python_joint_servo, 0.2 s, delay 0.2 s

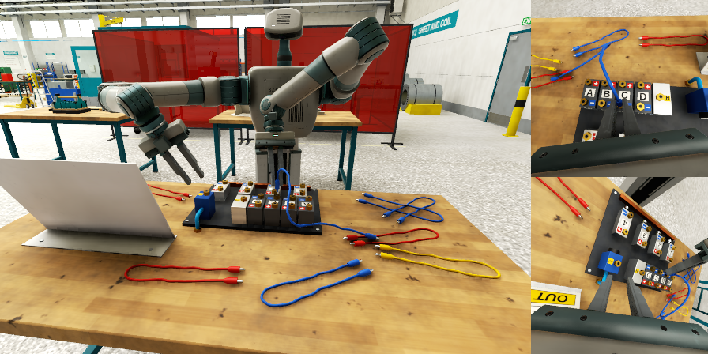R joints 88 68 -86 102 -62 85 -146, 520 -343 1027, -17 46 -87, 4 89 46, 34. L joints 114 -6 -116 123 -111 73 -47, 490 -87 985, 52 0 -86, 0 -100 0, 13. Torso joints 729. Base. Camera 1325 -202 1327, -93 9 -36, 9 100 0
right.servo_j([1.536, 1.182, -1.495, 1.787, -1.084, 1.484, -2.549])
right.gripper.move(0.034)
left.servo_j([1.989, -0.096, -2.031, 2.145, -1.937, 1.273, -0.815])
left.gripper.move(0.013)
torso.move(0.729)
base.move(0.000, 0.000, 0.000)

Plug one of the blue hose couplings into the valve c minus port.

left.servo_j([1.968, -0.105, -2.048, 2.138, -1.961, 1.273, -0.803])
left.gripper.move(0.000)
